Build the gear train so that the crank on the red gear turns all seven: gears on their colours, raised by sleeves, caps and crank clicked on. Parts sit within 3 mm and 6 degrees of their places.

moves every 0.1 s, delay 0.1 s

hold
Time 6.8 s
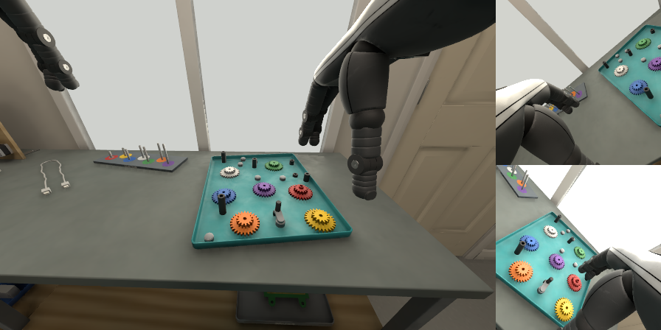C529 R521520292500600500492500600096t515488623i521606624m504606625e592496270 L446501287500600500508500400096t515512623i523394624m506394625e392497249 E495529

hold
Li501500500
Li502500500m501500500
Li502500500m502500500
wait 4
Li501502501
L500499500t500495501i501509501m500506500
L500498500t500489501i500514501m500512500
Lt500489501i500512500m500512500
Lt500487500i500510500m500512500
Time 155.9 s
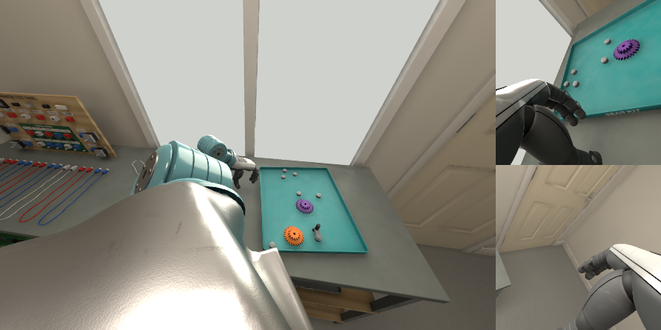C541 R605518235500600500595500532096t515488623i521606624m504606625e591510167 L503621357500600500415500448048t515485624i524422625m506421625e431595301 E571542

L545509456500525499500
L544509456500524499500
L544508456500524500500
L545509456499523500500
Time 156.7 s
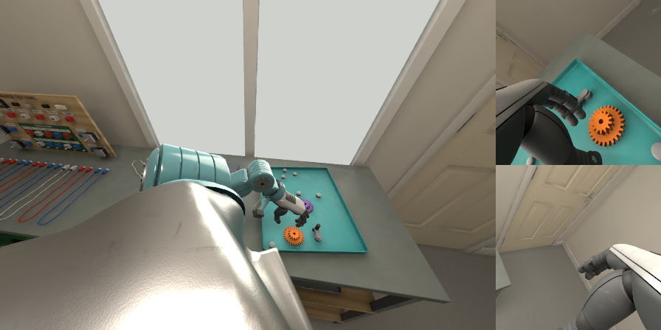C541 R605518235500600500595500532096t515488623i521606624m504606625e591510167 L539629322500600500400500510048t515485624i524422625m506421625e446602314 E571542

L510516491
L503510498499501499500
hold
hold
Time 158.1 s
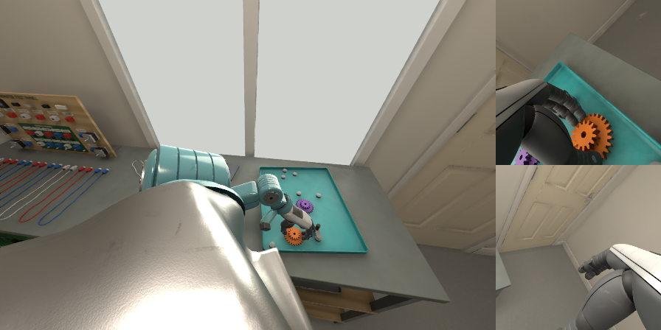C541 R605518235500600500595500532096t515488623i521606624m504606625e591510167 L543638318500600500401500516048t515485624i524422625m506421625e450604313 E571542

Lt500488500i500512500m500512500
Lt500499500i500501500m500501500
Lt501494499i500501499m500501499
Lt501487497i499503499m500503498
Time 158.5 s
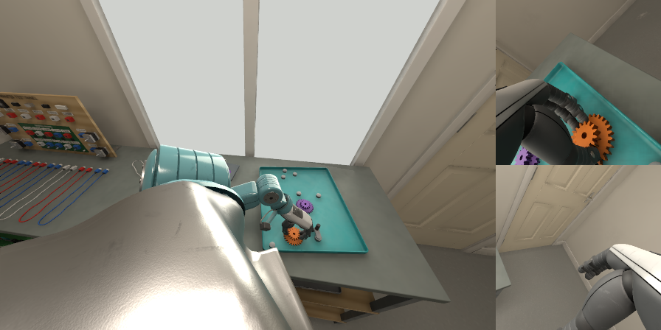C541 R605518235500600500595500532096t515488623i521606624m504606625e591510167 L543638318500600500401500516035t515479625i524430626m507429626e450604313 E571542

Lt501485497i499506499m500506498
Li499506499
Lt501485497i499509498m499509497
hold
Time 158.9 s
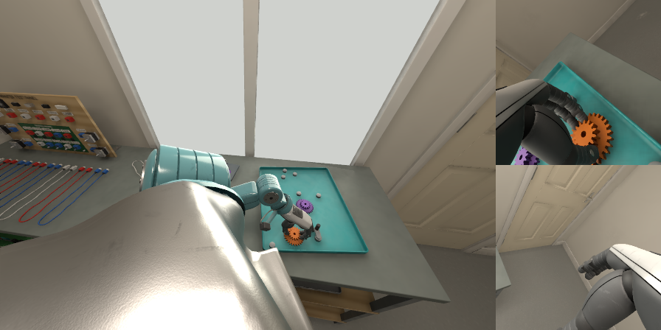C541 R605518235500600500595500532096t515488623i521606624m504606625e591510167 L543638318500600500401500516033t515477624i524429625m507428625e450604313 E571542

Lm499510498
hold
hold
L499493501
L496486505500498500500
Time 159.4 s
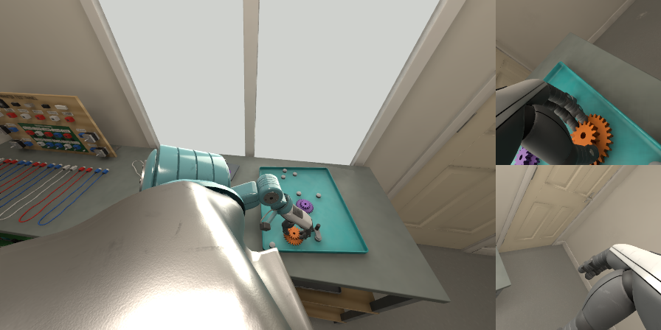C541 R605518235500600500595500532096t515488623i521606624m504606625e591510167 L543638318500600500401500516031t515477624i523431625m506429626e450604313 E571542

L487479516500494500500
L476476528499489500500e482489501
L467478539500484500500e475487494
L461484545500480501500e474487488
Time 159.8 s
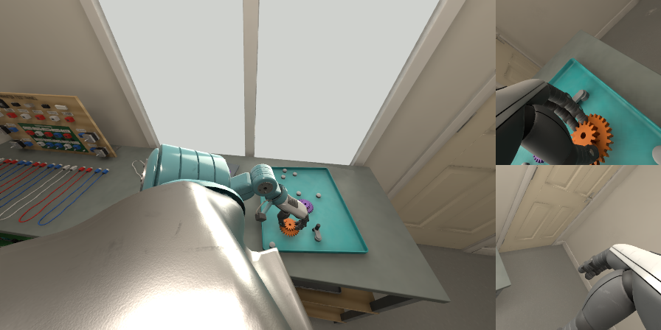C541 R605518235500600500595500532096t515488623i521606624m504606625e591510167 L536629326501600500400501504031t515477624i523431625m506429626e443600313 E571542

L459487548500478501500e476489486
L458488550500477500500e481491486
L458488550500476500500
L458488550500475501500
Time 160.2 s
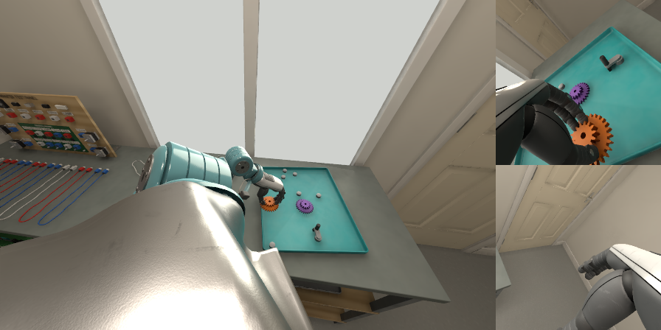C541 R605518235500600500595500532096t515488623i521606624m504606625e591510167 L521624344500600500403500477031t515477624i523431625m506429626e436597309 E571542

L459489549501475501500
L459489549501474500500
L458489549500474500500
L458488550500475501500
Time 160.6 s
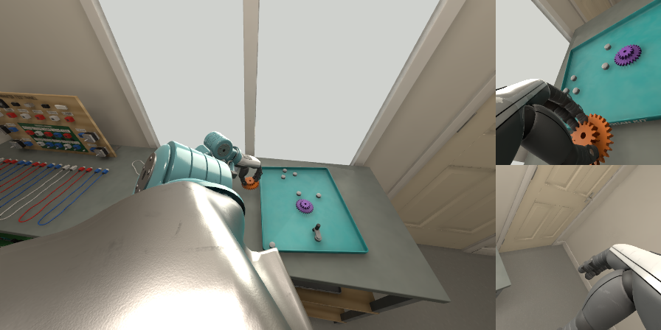C541 R605518235500600500595500532096t515488623i521606624m504606625e591510167 L503619365501600500418500443031t515477624i523431625m506429626e433594307 E571542

L459488550500476501500
L459488550501476501500t500485497i500506499m500508497
L459489550501477501500
L460490549501479501500
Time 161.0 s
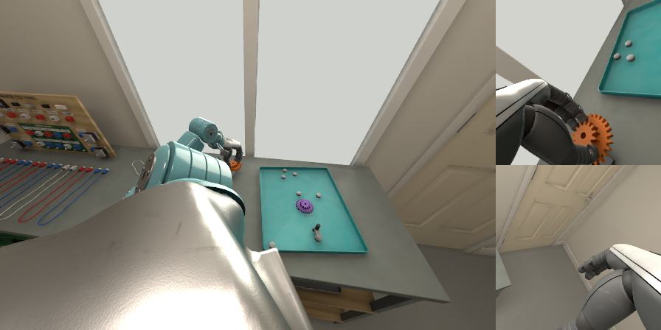C541 R605518235500600500595500532096t515488623i521606624m504606625e591510167 L485614385501600499443500418031t515477624i524431625m506429626e433592312 E571542

L464497544500482500500
L470505536500485500500
L482512523501491501500
L493514510501496501500
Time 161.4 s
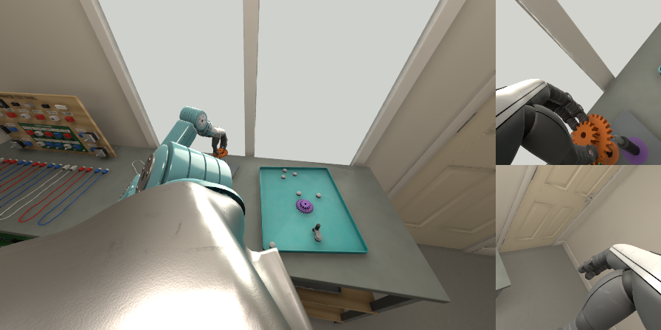C541 R605518235500600500595500532096t515488623i521606624m504606625e591510167 L470612404501600499467499406031t514476624i524431625m506429625e434589320 E571542

L499510503t501488497i499505499
L500505500t501490498i499504499m501506498
hold
hold
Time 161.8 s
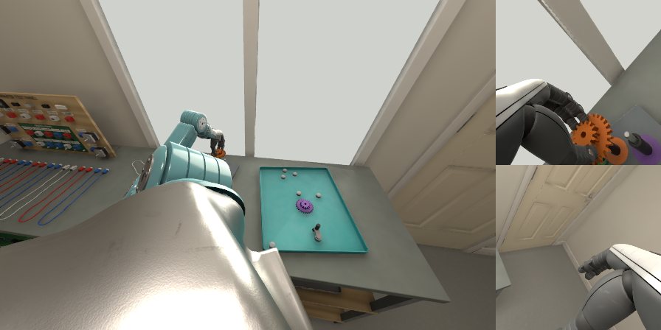C541 R605518235500600500595500532096t515488623i521606624m504606625e591510167 L468616406500600499470500405031t514476624i525431625m506430625e435590320 E571542

Lt502490498
L501502500501502501500
L501504500501504501500
L501506499
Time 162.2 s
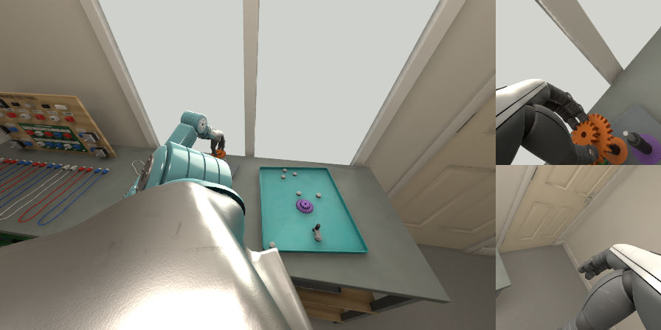C541 R605518235500600500595500532096t515488623i521606624m504606625e591510167 L468617406500600500468500405031t515476624i525431625m507429625e435590320 E571542

L500506499
L500506500t501489497i498505499
L501506500t501488497m500507498
L501506500
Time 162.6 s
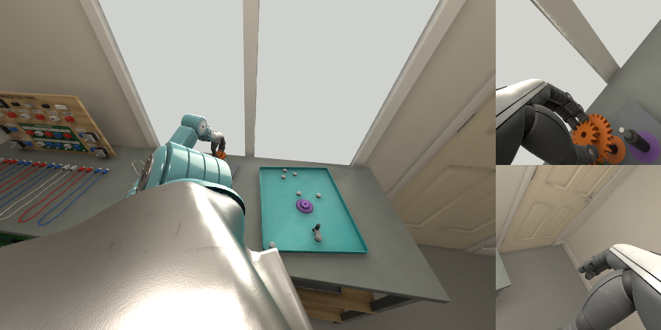C541 R605518235500600500595500532096t515488623i521606624m504606625e591510167 L468619406499600501467500406031t515477624i524431625m507429625e435590319 E571542

L500505500
L500505500t502487497
L500505500
L500506500m500508498
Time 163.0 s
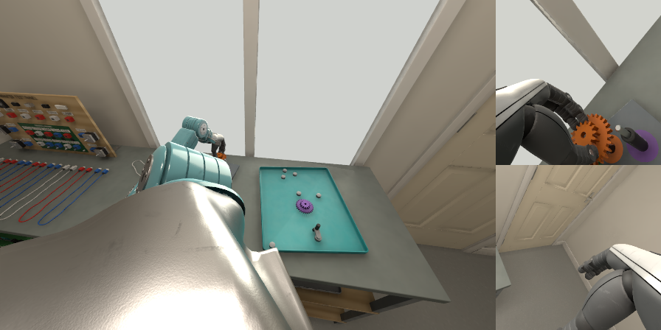C541 R605518235500600500595500532096t515488623i521606624m504606625e591510167 L468621406499600500467500406031t515476624i524431625m507429625e436591318 E571542

L500506500i499506499
L500505500
L500505500t501486497
Lt501485496m500508497
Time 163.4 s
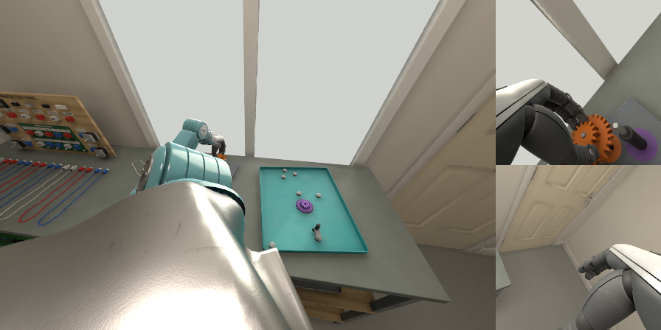C541 R605518235500600500595500532096t515488623i521606624m504606625e591510167 L468623406499600501467501406031t515477624i524431625m506430625e436592318 E571542

L500500500
hold
hold
hold
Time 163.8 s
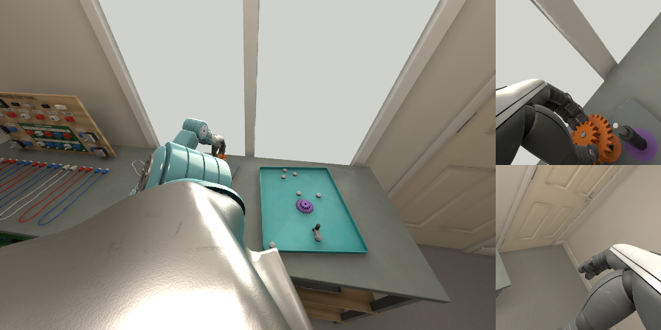C542 R605518235500600500595500532096t515488623i521606624m504606625e591510167 L468623406499600500467500406031t515476624i524431625m506430625e436592318 E571542

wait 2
L500501499500498499500
L500502499499496499500
L500502499499495499500
L500502499500494500500
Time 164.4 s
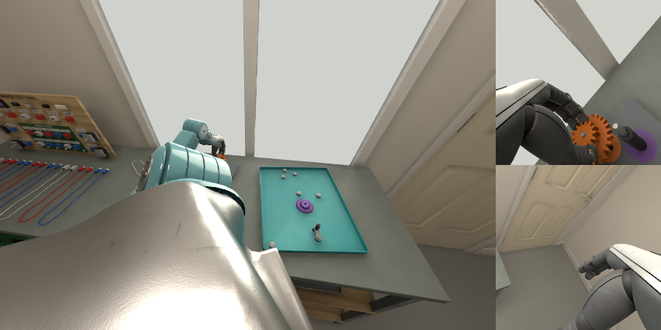C541 R605518235500600500595500532096t515488623i521606624m504606625e591510167 L468623406500600500469500405031t515476624i524431625m506429625e436592318 E571542

L500503499500493500500
L500503499500493500500
L500503499499499500500
L500503499499506500500
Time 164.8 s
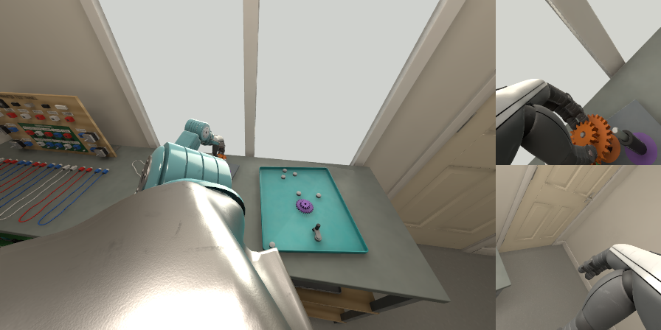C541 R605518235500600500595500532096t515488623i521606624m504606625e591510167 L468623406501600501478501402031t513476624i524431626m506429625e437593317 E571542

L499503500500509500500
L500503500500509500500
L500503499499509500500
L500504499499510500500
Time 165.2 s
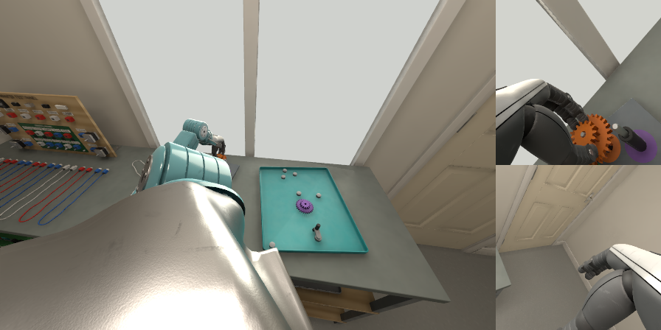C541 R605518235500600500595500532096t515488623i521606624m504606625e591510167 L468623406500600501468501405031t515476624i524431626m506429625e436592318 E571542

L500504499500510500500
L500502500500510500500t502486497i499507498
L500500500500506500500
hold
